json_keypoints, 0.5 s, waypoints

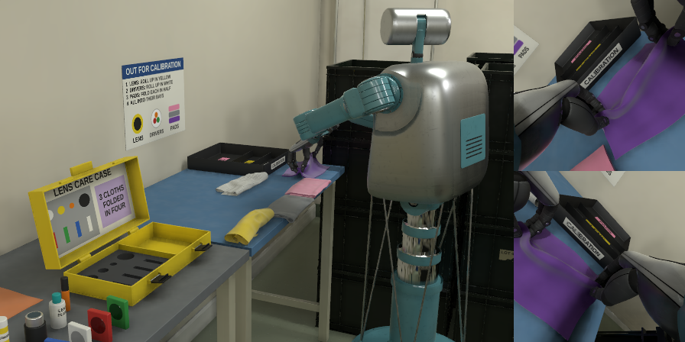R 616 -194 875, 2 1 -100, 92 39 2, 0, tips 16 41 123, 18 57 125, 5 55 124. L 554 -32 852, -8 -2 -100, -96 -26 8, 3, tips 17 -40 123, 20 -59 125, 4 -59 125. Base. Camera -883 1774 1462, 66 -71 -26, -73 -68 1
{"right": {"points": [614.3, -194.4, 994.9, 607.0, -197.6, 874.8, 625.6, -189.6, 875.1], "thumb": [15.6, 40.9, 122.9], "index": [18.3, 57.1, 125.1], "middle": [4.7, 55.4, 123.9]}, "left": {"points": [563.4, -29.7, 972.0, 542.4, -35.4, 853.4, 564.9, -29.2, 851.4], "thumb": [16.5, -40.4, 122.8], "index": [20.4, -58.9, 125.2], "middle": [4.4, -58.8, 124.9]}, "base": [0.0, 0.0, 0.000]}

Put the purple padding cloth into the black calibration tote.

{"right": {"points": [615.4, -193.5, 1004.8, 607.4, -197.3, 884.7, 625.8, -189.4, 884.9], "thumb": [18.5, 62.5, 112.6], "index": [19.6, 38.1, 117.0], "middle": [4.9, 48.6, 120.5]}, "left": {"points": [560.0, -30.4, 989.7, 545.8, -34.2, 870.2, 565.1, -28.9, 869.4], "thumb": [18.4, -61.7, 112.7], "index": [19.8, -40.2, 117.2], "middle": [5.0, -50.8, 121.3]}, "base": [-0.2, 0.5, 0.000]}
